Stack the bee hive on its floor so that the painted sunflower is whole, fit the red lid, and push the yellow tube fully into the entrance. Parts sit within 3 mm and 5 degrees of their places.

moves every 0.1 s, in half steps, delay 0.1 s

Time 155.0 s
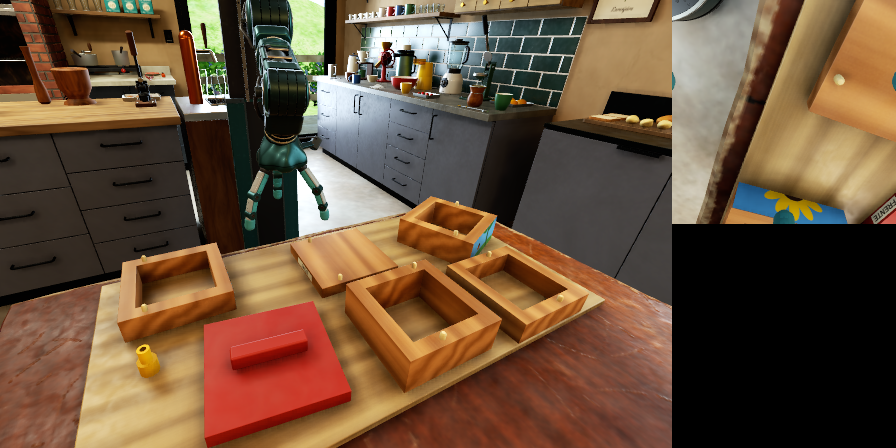C529 R475575401500600500531500405148t500416653i573542653m427542653e466493444

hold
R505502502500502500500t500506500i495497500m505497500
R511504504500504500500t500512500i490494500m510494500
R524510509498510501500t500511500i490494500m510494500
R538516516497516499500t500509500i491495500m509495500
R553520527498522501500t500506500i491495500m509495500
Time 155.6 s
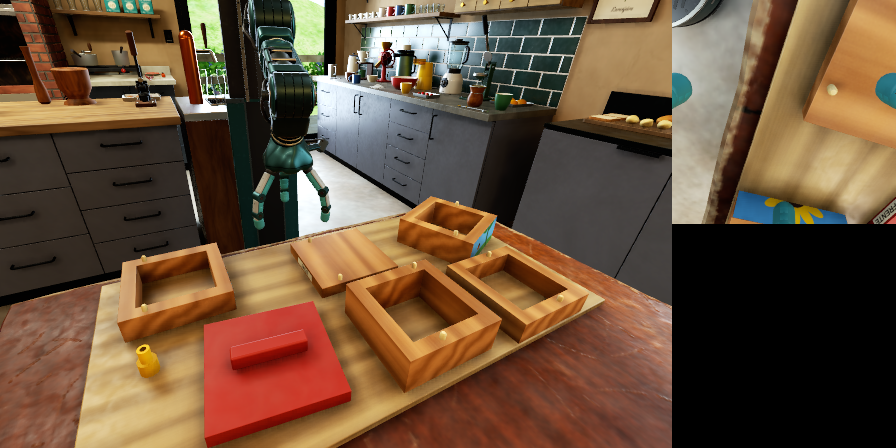C529 R479577403500600499526499403128t500427653i563536653m437536653e467493444

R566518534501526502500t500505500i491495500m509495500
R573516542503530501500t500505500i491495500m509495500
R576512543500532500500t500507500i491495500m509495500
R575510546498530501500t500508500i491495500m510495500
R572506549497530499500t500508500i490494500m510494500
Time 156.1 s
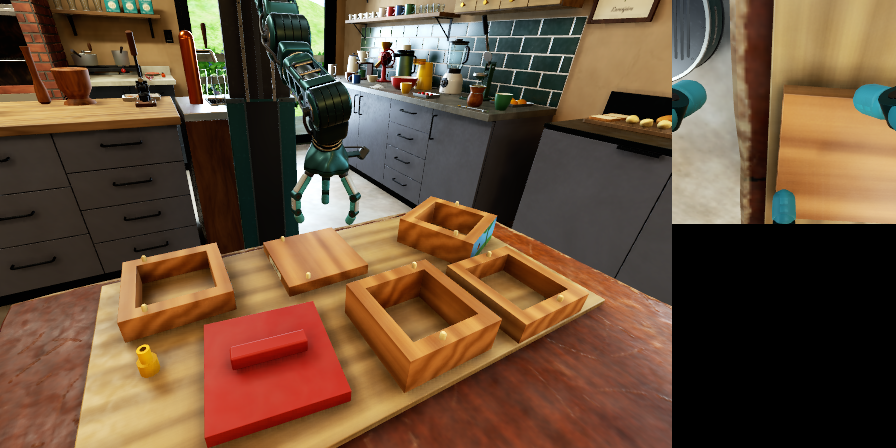C529 R498581413498600499499499400102t500437653i550529653m450529653e474499451

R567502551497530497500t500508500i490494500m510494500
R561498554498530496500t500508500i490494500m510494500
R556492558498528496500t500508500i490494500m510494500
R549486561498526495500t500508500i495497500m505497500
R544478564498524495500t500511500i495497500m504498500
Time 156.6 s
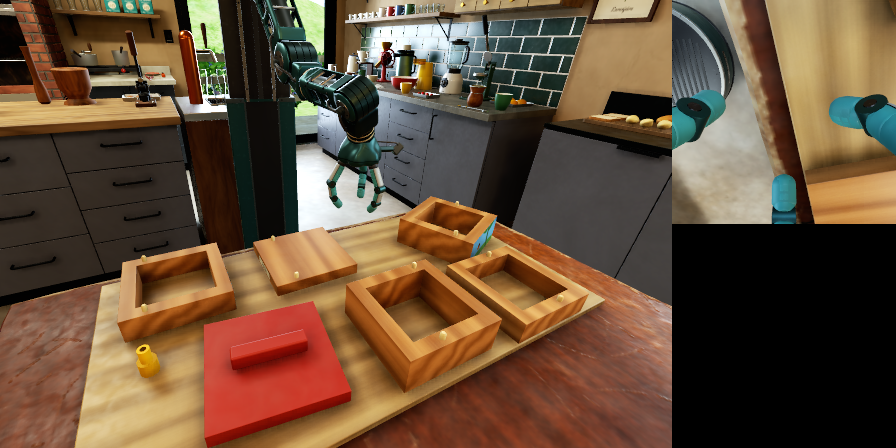C529 R515581428499600497472497404072t500449653i536521653m465520653e477511466

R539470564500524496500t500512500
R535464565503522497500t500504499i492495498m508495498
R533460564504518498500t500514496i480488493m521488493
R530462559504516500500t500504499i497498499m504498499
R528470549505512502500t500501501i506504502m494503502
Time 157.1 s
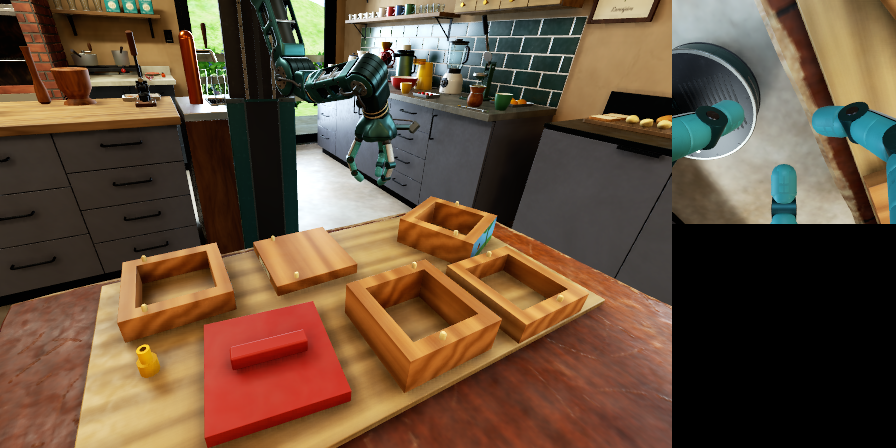C529 R526571446501600498454499411041t500465651i522513650m478513650e474520481

R524482535503508503500t500496502i512507503m488507503
R518492521503506501500
R510498509502504499500
R503500503
hold
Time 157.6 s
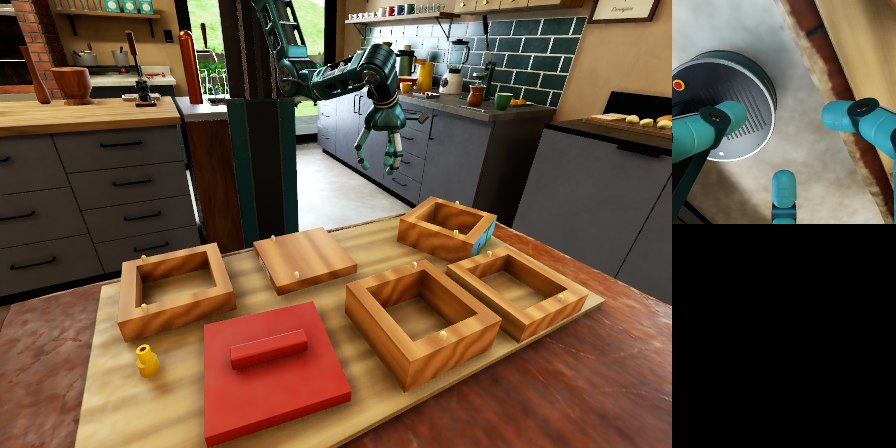C529 R531568453500600500448500415058t500463653i532519652m468519652e476521484

hold
hold
B504500501
B514500504
B527500509
B539500513
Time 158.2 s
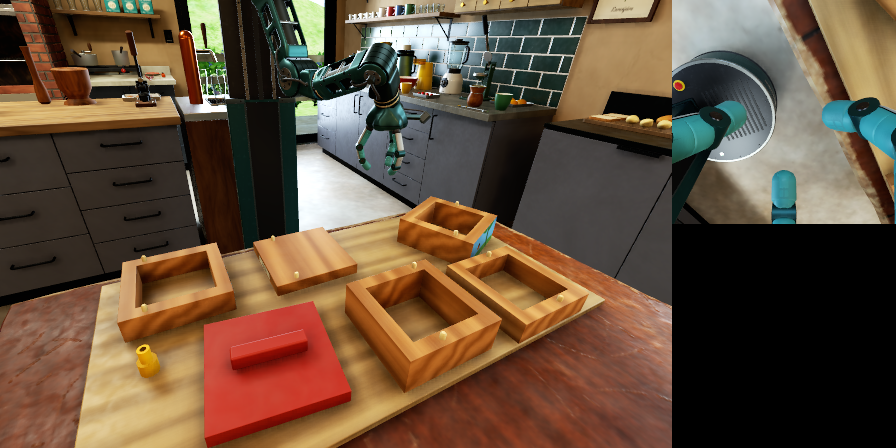C529 R532567451501600500448500414058t500463653i532519652m468519652e477521482

B550501516
B557501518
B561501518
B561501518
B559501519
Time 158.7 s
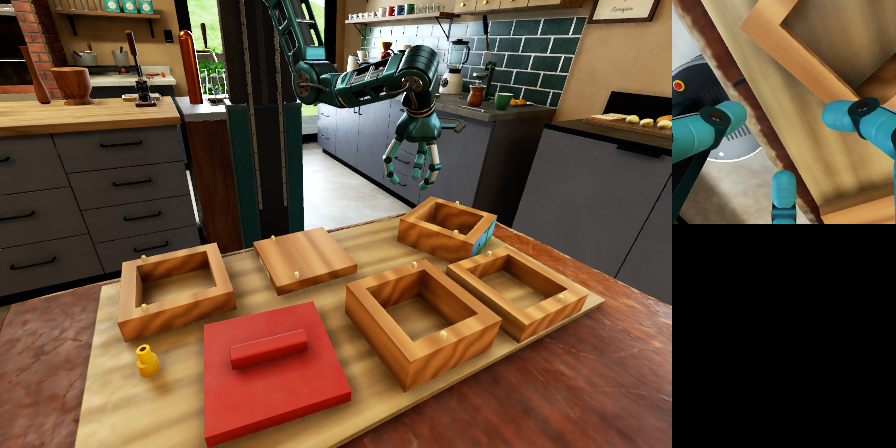C529 R548568428500600500454500411058t500463653i532519652m468519652e489521459

B553501516
B544501513
B533501510
B520500506
B508500501
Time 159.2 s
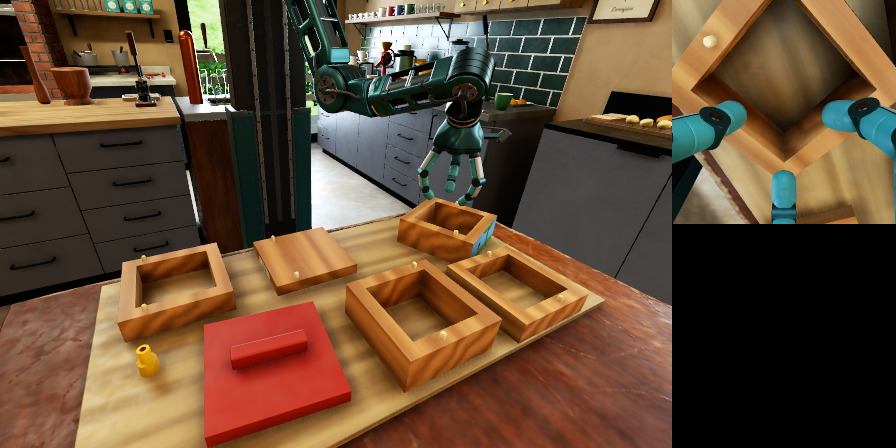C529 R562568410500600501459501409058t500463653i532519652m468519652e502521436

hold
hold
hold
hold
hold
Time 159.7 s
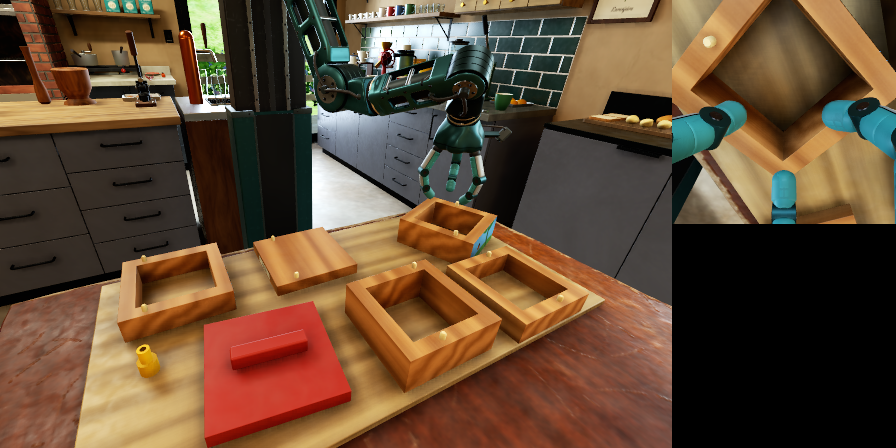C529 R561568411500600500459500409058t500463653i532519652m468519652e503521435

R502508499
R501516502
R500530504
R502544504500498500500
R505552502
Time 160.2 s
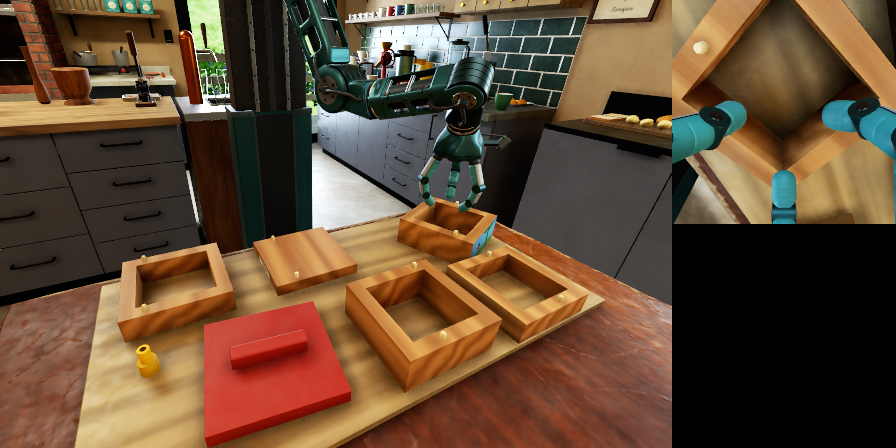C529 R562573411500600500459500409058t500463653i532519652m468519652e503521435

R507554501t500497500i502501500m498501500
R504552500t500491500i507504500m493504500
R501548502t500486500i512507500m488507500
R499534503t500483500i515509500m485509500
R500520500t500482500i519511500m483510500
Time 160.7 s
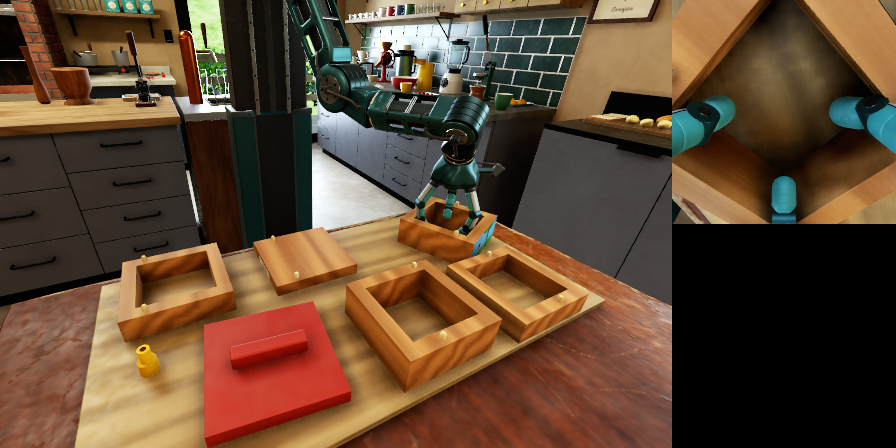C529 R563587411500600500460500408074t500452653i538522652m461522652e504521435

R500516500t500482500i527516499m476514499
R498516501t500483499i531518497m472516498
Rt500481498i534520495m469518496
R496518502t500478497i537521492m466520494
Rt500476497i540523491m463521492
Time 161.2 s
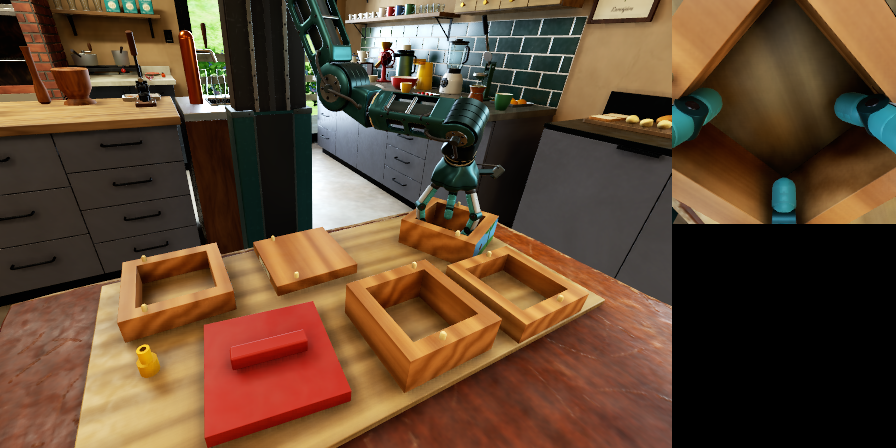C529 R563587411500600500460500408083t500446653i541523655m458524655e505520435

Rt500473496i543525488m461523490
Rt500470495i545526486m458524488
Rt500467493i548528483m455526485
Rt500466493i550529481m453527483
Rt500464492i552530480m451529481
Rt500462491m449529480
Rt500460489i552530479
Rt500459489m449529479
hold
Ri552530479m449530479
Ri552530478
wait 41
R496508502
R495496502
R493470503501502502500
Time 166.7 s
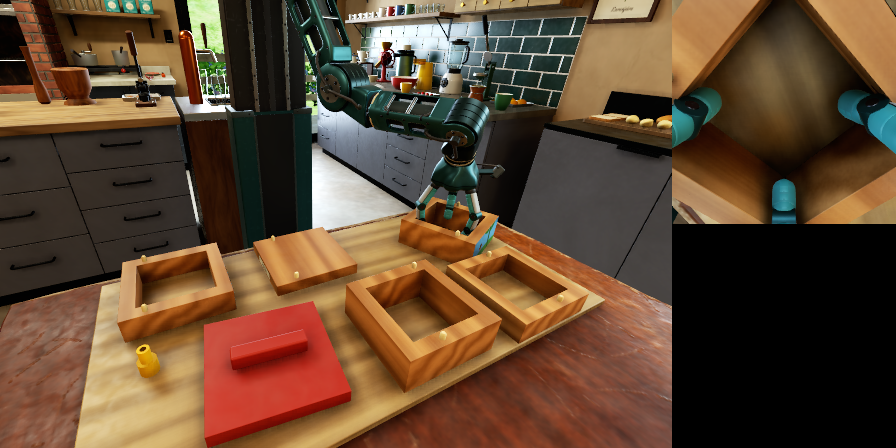C529 R563587411500600500460500408087t500445654i543525656m456525656e504520435

R487442501500508500500
R466428493499524498500
R440432483498540501500t500462489
R421450474499554503500
R411472467502564504500
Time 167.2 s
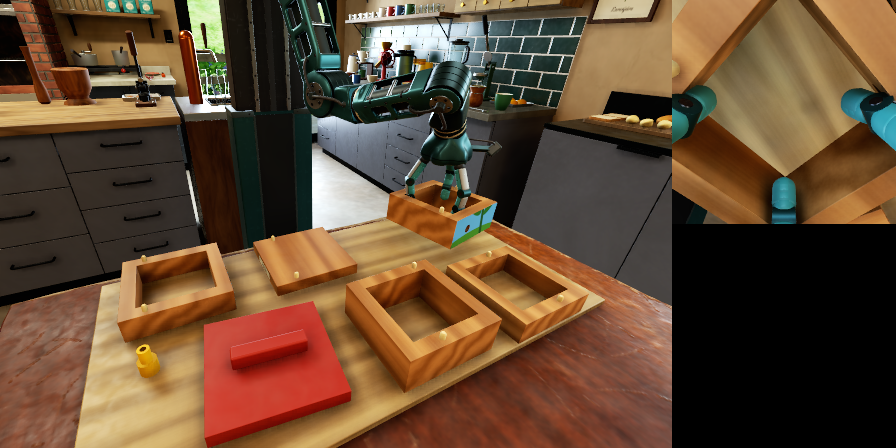C529 R553572409500600499440499420089t500442653i545526656m458524656e497524438

R407486469503568503500
R410490470502568504500
R409492472502570505500
R411494472502570505500
R412498469502568504500
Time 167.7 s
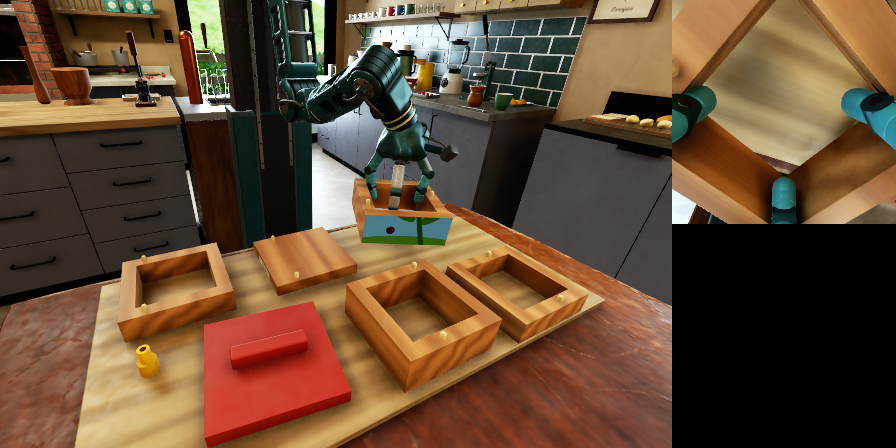C529 R528569400497600504404498473089t500442653i545526656m458524656e481529447

R410500465502568504500
R411502463500568504500
R411504463497568503500
R412514473495568502500
R415524485494564501500
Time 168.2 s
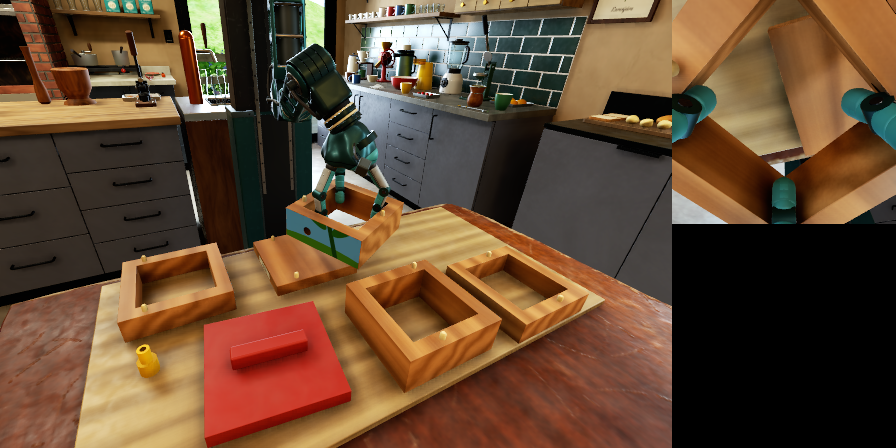C529 R504569391499600506408497538089t500442653i545526656m458524656e474530455

R426530496492554501500
R440530498492544501500
R460526498495528502500
R478518499496516502500
R490508498
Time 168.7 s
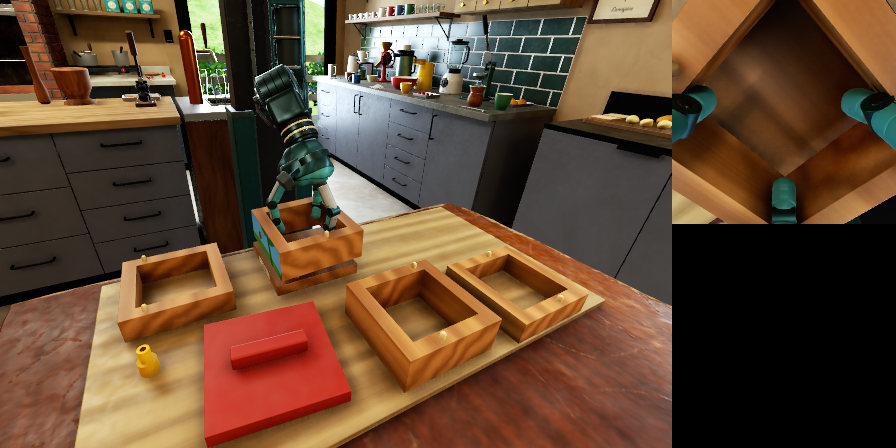C529 R488577389501600501431500573089t500442653i545526656m458524656e472530466

hold
R500498500
hold
hold
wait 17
R499494503496502500500
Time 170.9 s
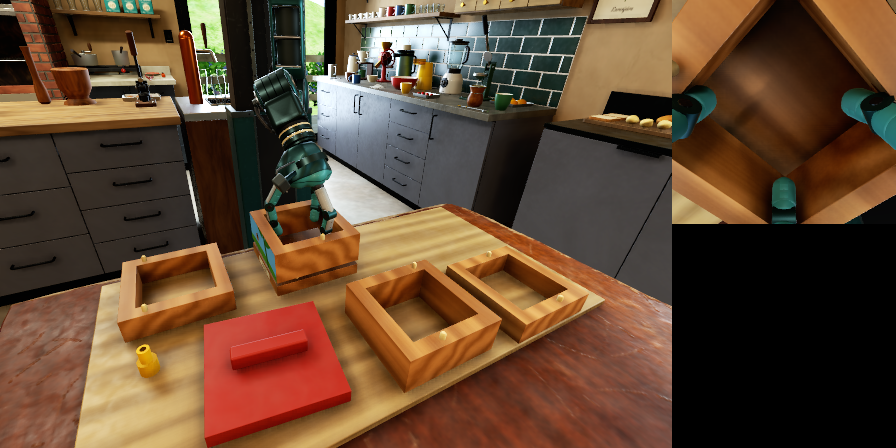C529 R487578389500600500432500574089t500442653i545526656m458524656e472530467

R498492505491502500500
R498498505
R500504504
R500508500
R502508499t500471493i543525484m454526483
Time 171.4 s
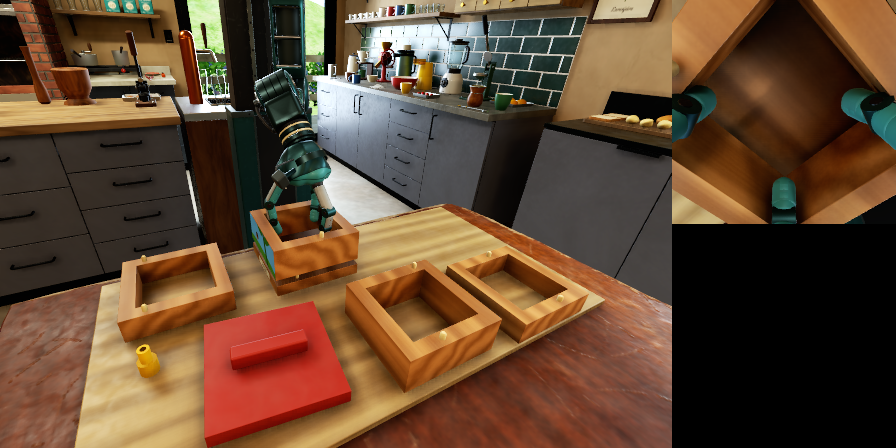C529 R487578390501600497433503574089t500442653i545526656m458524656e472530471

R500506500t500465491i547527481m450529481
R501506502t500471493i542524484m455526484
R500504500t500469492i543525483m454527483
R500502500t500474494i538522486m459524486
R500502500m459523486
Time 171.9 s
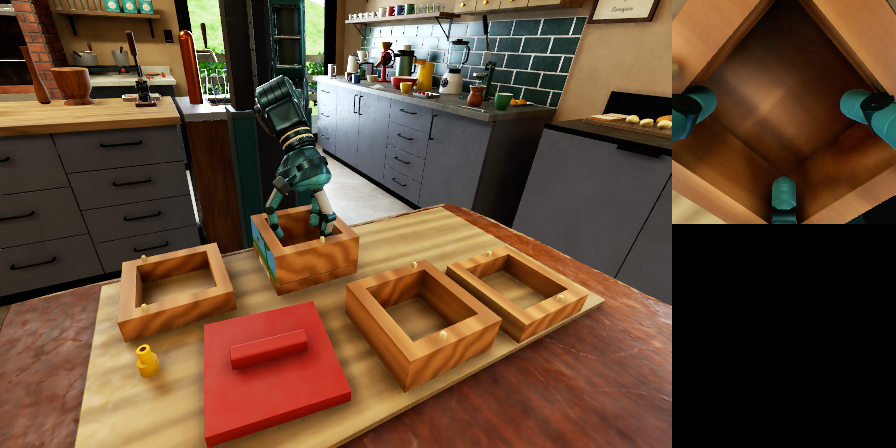C529 R487580390500600497433503574088t500442652i544525655m459524656e472530471

R500502500t500487498i518511495m479512494
R500502500t500500501i506503498m491505497
Rt500505500i501500498m496502498
R501504502t500512500i496498499m501500499
R501506502t500512500i496498500m504498500
Rt500512500i496498500
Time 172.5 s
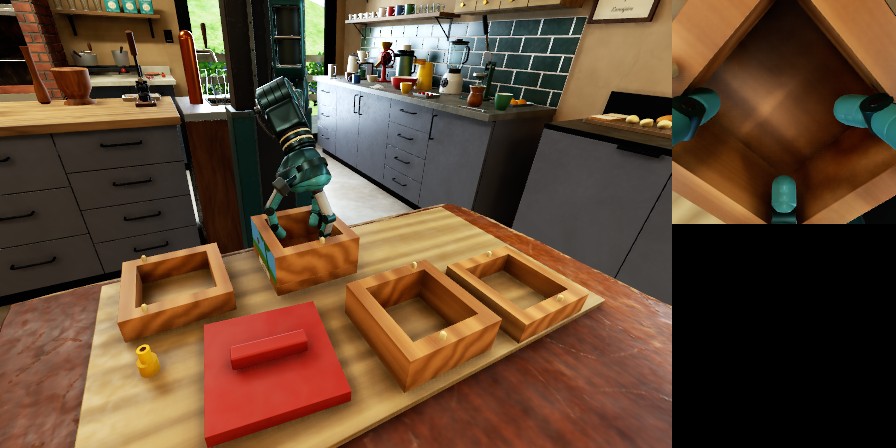C529 R487581390500600496433503574077t500447652i539523652m463521652e472530471

Rt500511500i496498500m504498500
Rt500505500i496498500
Rt500504500i496498500
R498498501t500511498i485491496m515491496
R497490499t500503499i496498499m504498499
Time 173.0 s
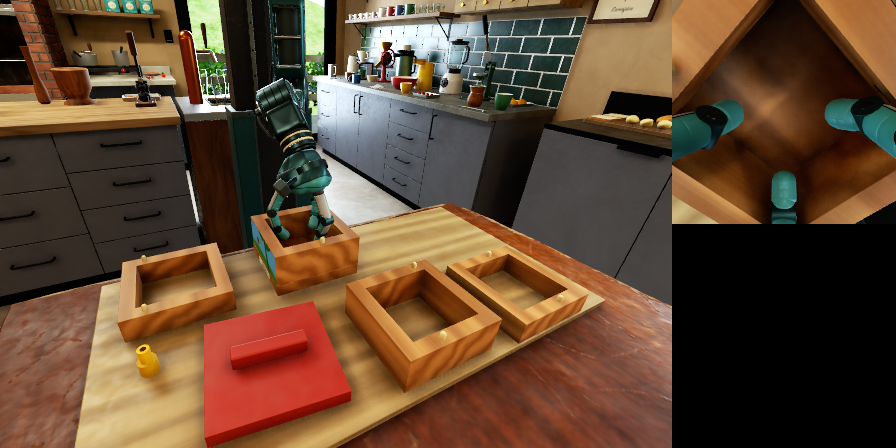C529 R487582390500600497433503574061t500461652i534519652m467519652e472530471

R499478498502498499500t500499501i502501501m498501501
R501458488504496500500t500495501
R507440477506492499500
R521428462504478500500
R537424451505462502500
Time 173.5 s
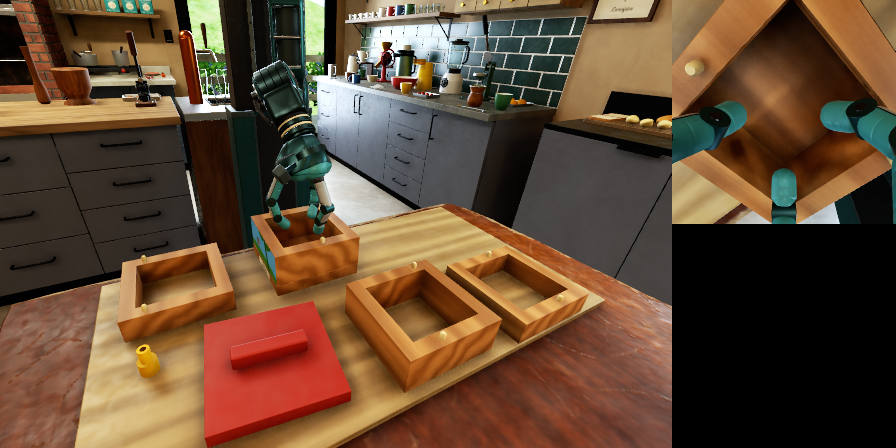C529 R487573388501600499431501572057t500463652i532518653m468518653e473530465

R554442445503444503500
R570464445501430502500
R574478441498426501500
R574484434497426499500
R570486430499428498500
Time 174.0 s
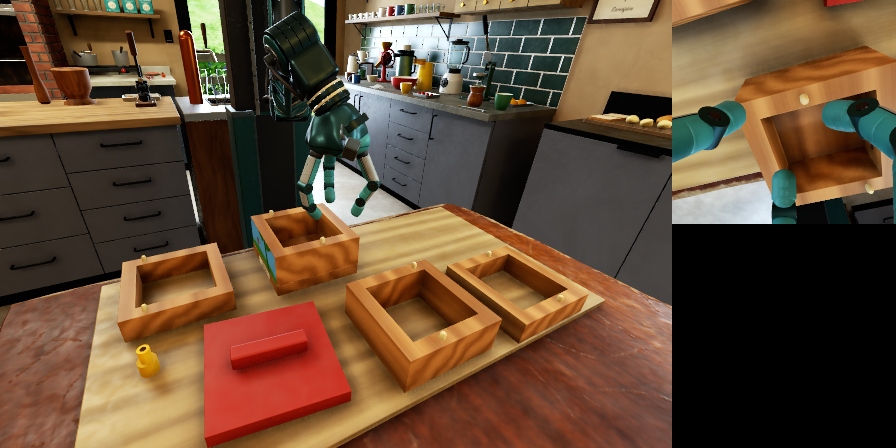C529 R503559373498600500403498526058t500463652i532519653m468518653e476527437

R567488429499432498500
R563488430501436497500
R560488432501440497500
R554488439502446499500
R546490447502452499500
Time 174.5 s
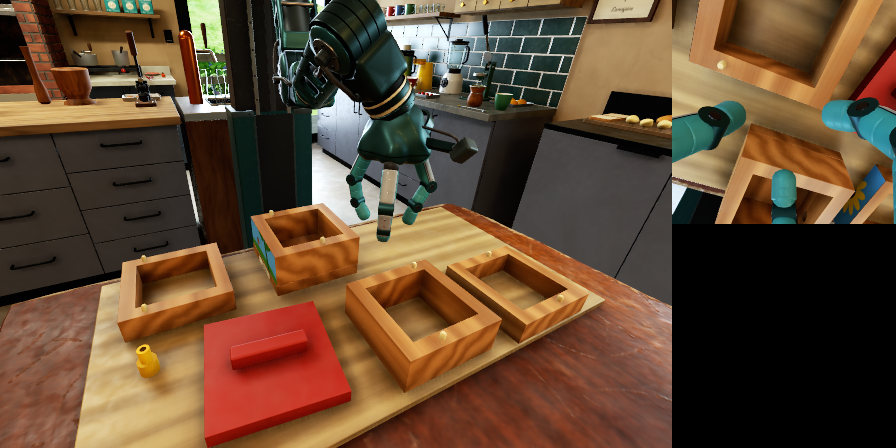C529 R521556354500600500407500463058t500463652i532519653m468518653e487513410

R539490459500462500500
R529492472500470500500
R518494481499480498500
R509496490499490498500
R503500497500496500500
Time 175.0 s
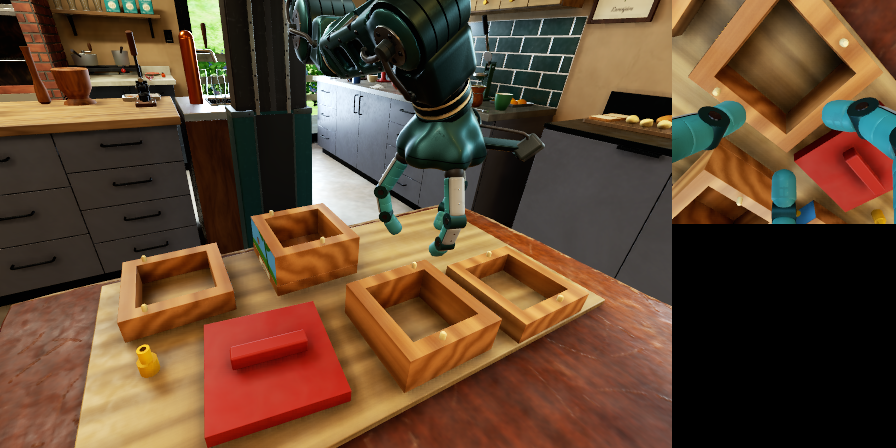C529 R531553344500600500425500434058t500463652i532519653m468518653e496496394

hold
hold
hold
hold
R500504500
R500516500e500518500
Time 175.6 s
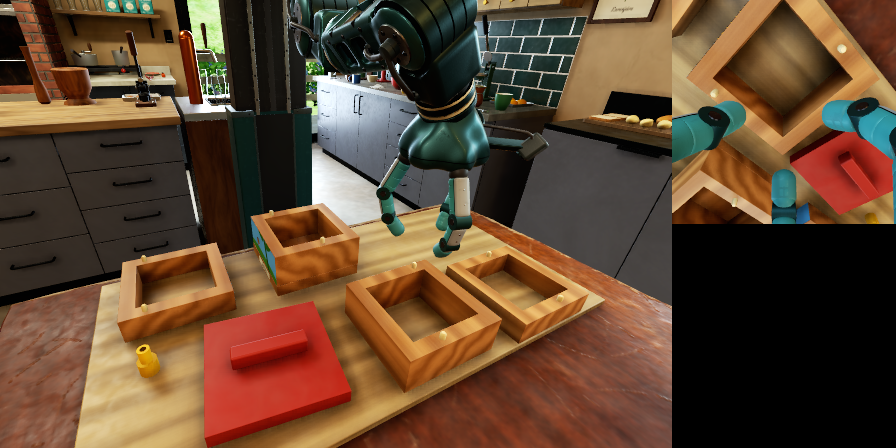C529 R531553343500600500426500433058t500463652i532519653m468518653e496494393

R500532500e500538500
R500546500e498548501
R500552500e500546500
R500552500e500542500
R500546500e500540500
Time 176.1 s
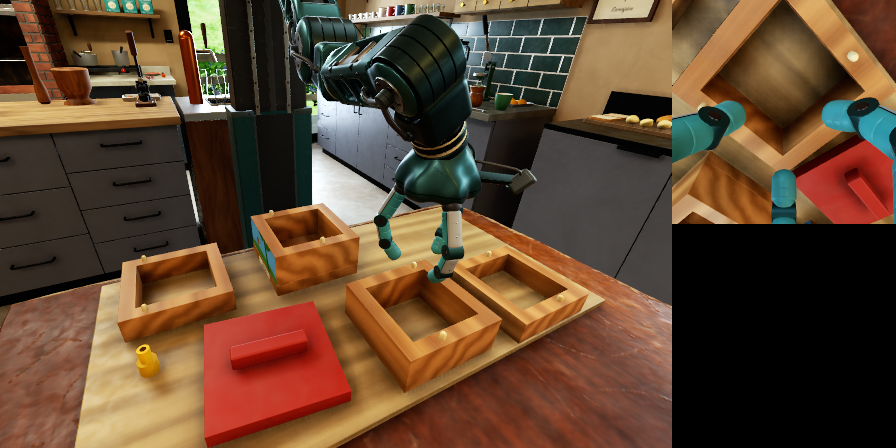C529 R531564343500600500426500433058t500463652i532519653m468518653e496504393

R500538500e500542500
R500528500e498544501
R500514500
hold
hold
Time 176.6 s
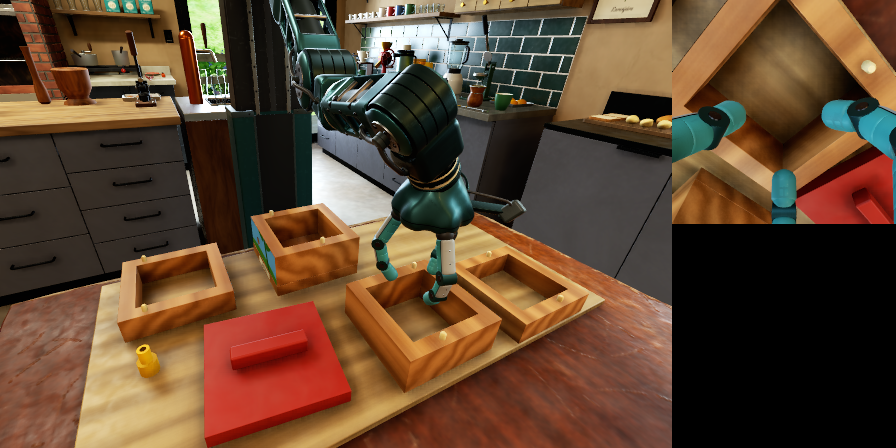C529 R531572343500600500426500433058t500463652i532519653m468518653e496514393

hold
hold
R498510501
R499522503
R497536503
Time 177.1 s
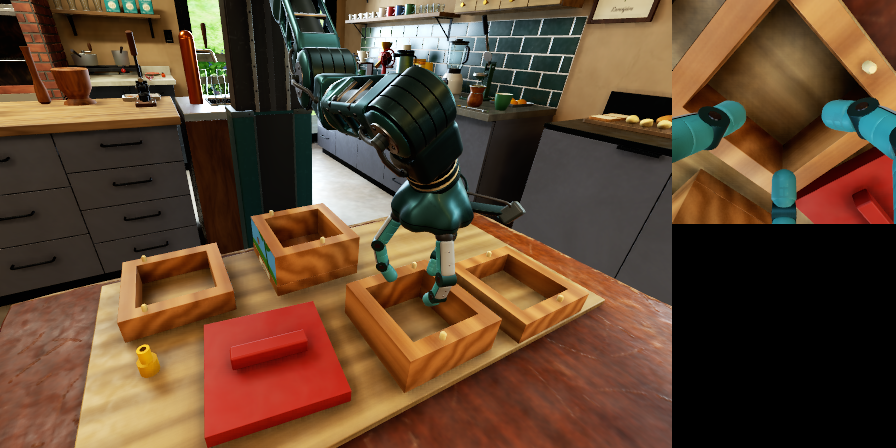C529 R531573343500600500426500433058t500463652i532519653m468518653e496513393

R497548503t500497500i502501500m497502500
R498554501t500492500i507504500m492504500
R500552500499500498500t500487500i512507500m488507500
R500538500t500483500i515509500m485509500
R500524500t500482500i516509499m484509499
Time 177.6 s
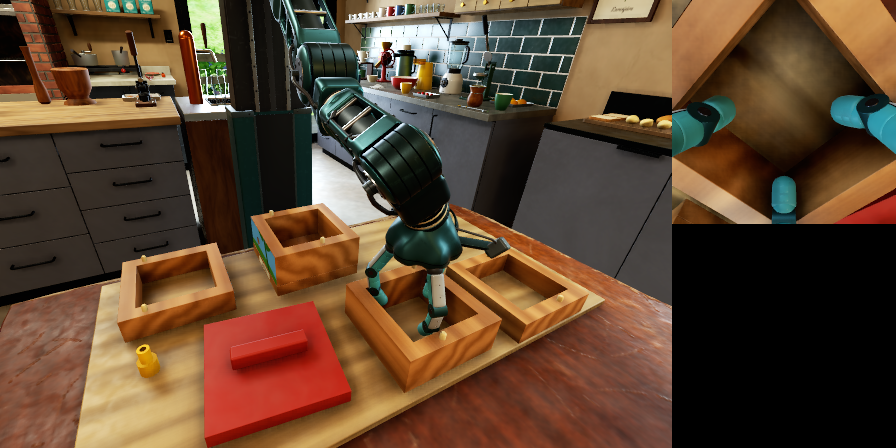C529 R531586344500600500426501433075t500453652i539522653m461523653e496512392

R498518501t500482500i524514499m477513499
Rt500483500i528516498m473515498
R498518501t500481499i531518496m470517496
Rt500478498i534520494m467519494
Rt500476496i537521491m465520492
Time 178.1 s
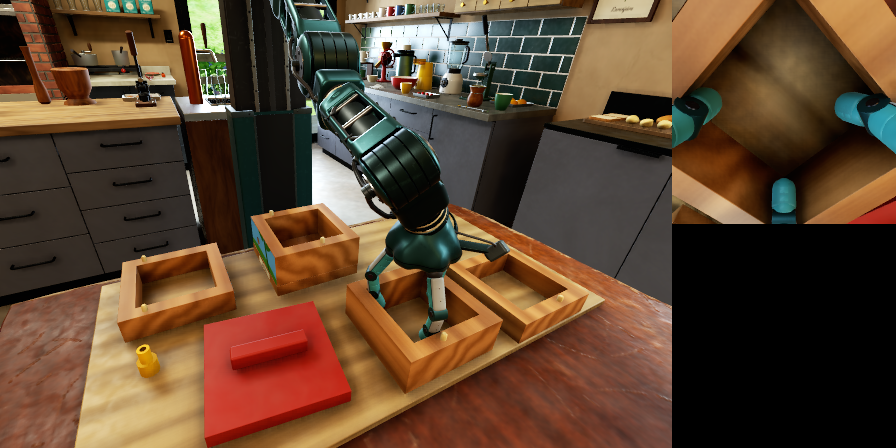C529 R531587343501600500426501433083t500446654i541524655m458524654e497508390

R497520503t500473496i540523490m462522491
Rt500471495i543525487m459524488
Rt500468494i546526485m456525486
Rt500466493i548528483m454527484
Rt500464492i551529481m451528482
Rt500463491i551529480m449529480
Rt500461490
Rt500459489i551530479m449529479
hold
Ri552530479
hold
Ri553530479
hold
Rm449530479
Ri552530478
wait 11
R498512505e499504507
R498498505e499488507
R499476503e498472505
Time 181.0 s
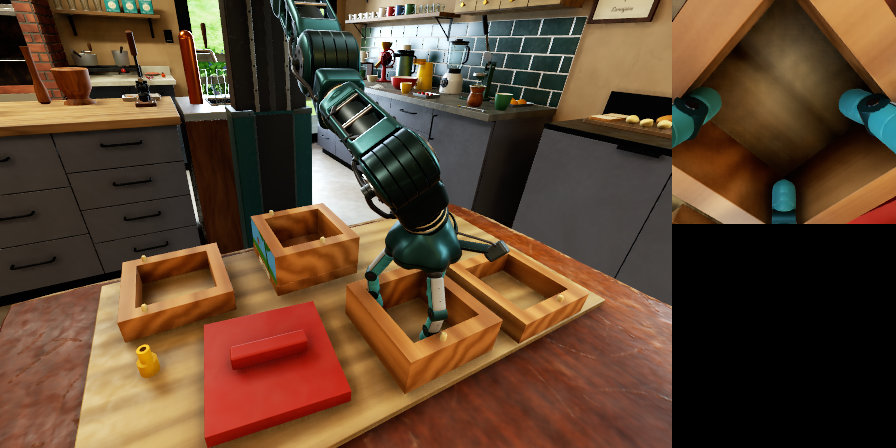C529 R531587344501600500426501433088t500445654i544525656m456526656e497508390

R500454500e499468507
R500444500t500461489e499470507
R499450503e500466504
R500456500e501460502
R500466500e503454497
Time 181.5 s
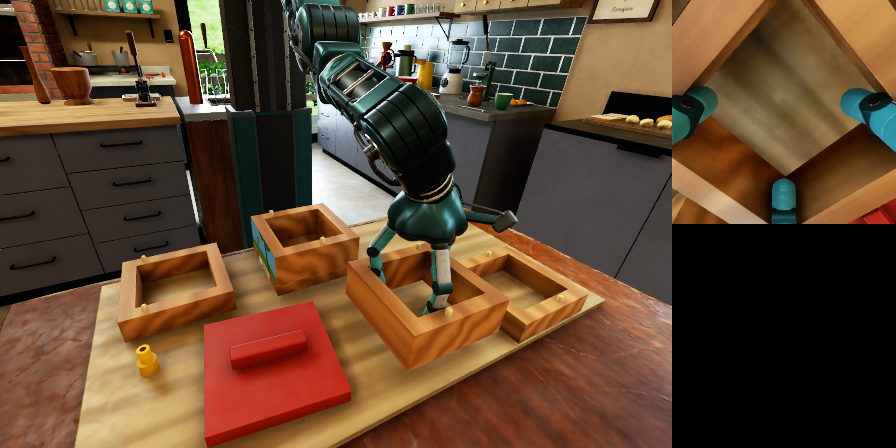C529 R530575344500600500426500433089t500443653i544526656m457525656e496500392

R501482497e503458492
R500494500e502480495
hold
hold
hold
hold
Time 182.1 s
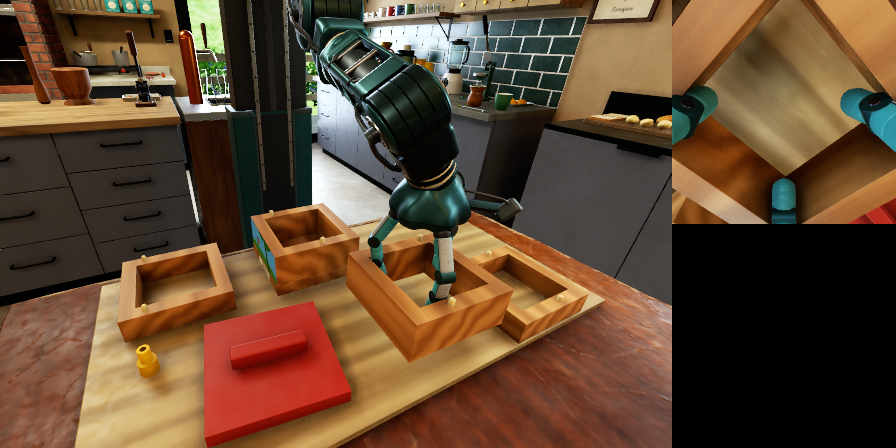C529 R531572344500600500426500433089t500443653i544526656m457525656e497492391

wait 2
R496492502500492500500
R493486505500484500500
R489478509503470501500
R482472514504454500500
R478474510500438500500
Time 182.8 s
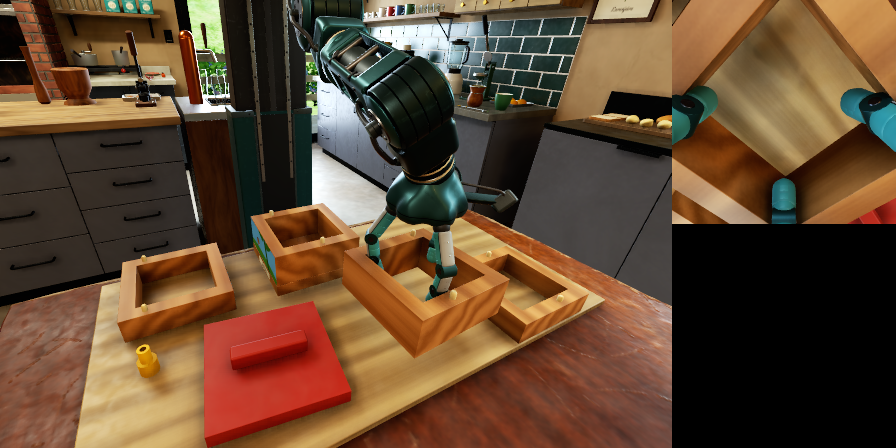C529 R529570345500600501435501424089t500443653i544526656m457525656e497491390

R476484506494430501500
R478502501489426500500
R479518496487426499500
R477526497488426499500
R473530499491428500500
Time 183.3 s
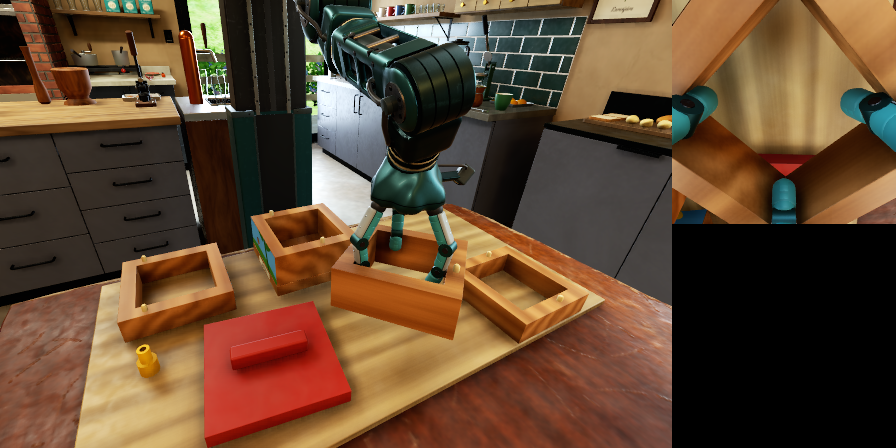C529 R523569346501600494495494400089t500443653i544526656m457525656e499490390

R471526498492426501500
R471520498492426501500
R471508493492426501500
R475494489493426503500
R477476484490426507500
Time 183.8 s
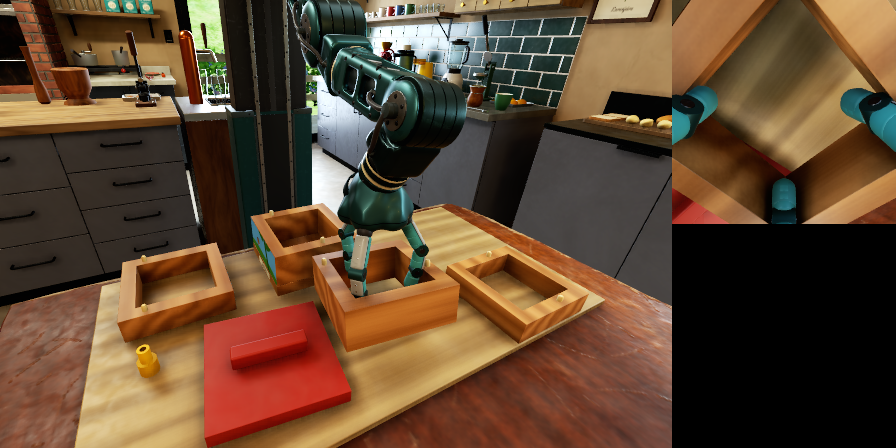C529 R515575344507599489561487422089t500443653i544526656m457525656e498499396

R480460480488428507500
R485438480486432508500
R485422487483436512500
R478424510484442514500
R469440538489446516500
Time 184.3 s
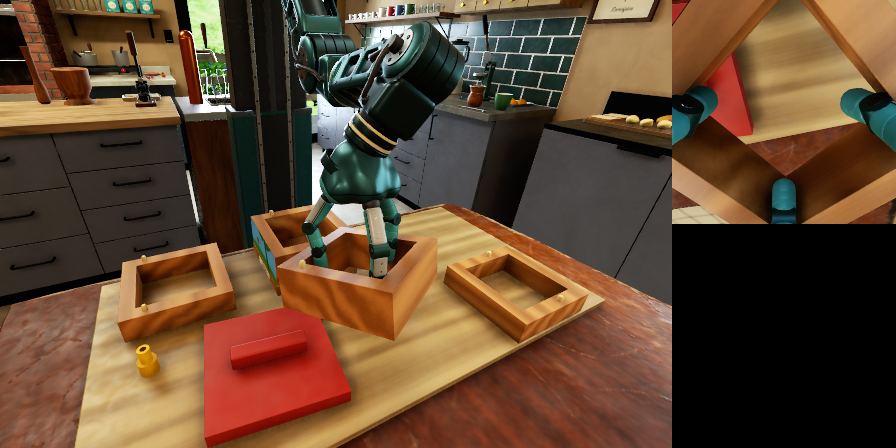C529 R510562339508598482597488479089t500443653i544526656m457525656e496510406

R459468571499452518500
R455496596507458516500
R455510610513462514500
R456514613516462511500
R461514614518462507500
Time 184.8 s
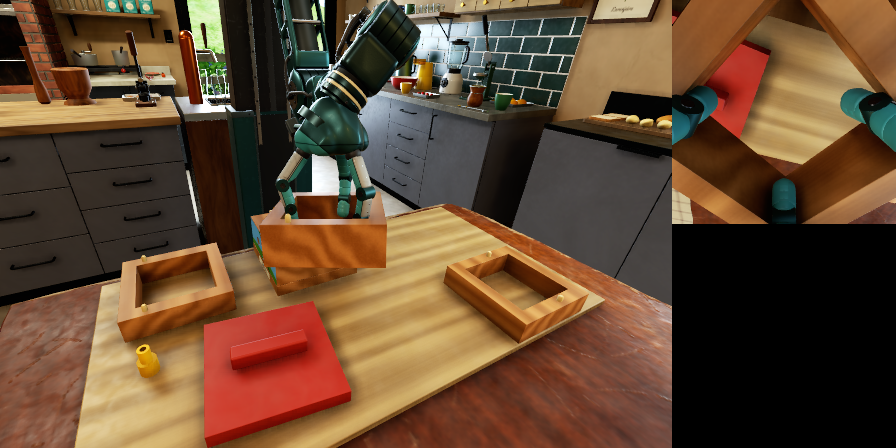C529 R499556360502599486597502523089t500443653i544526656m457525656e488524427

R467512609519462503500
R474510584514458502500
R479512555507456501500
R486514528504466500500
R492514512503478501500
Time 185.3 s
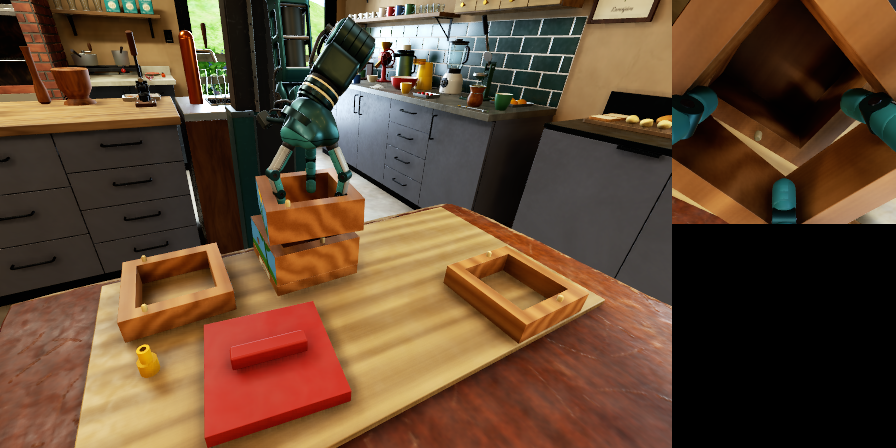C529 R490560385500600499581501559089t500443653i544526656m457525656e478531449

R497508503
hold
hold
hold
hold
hold
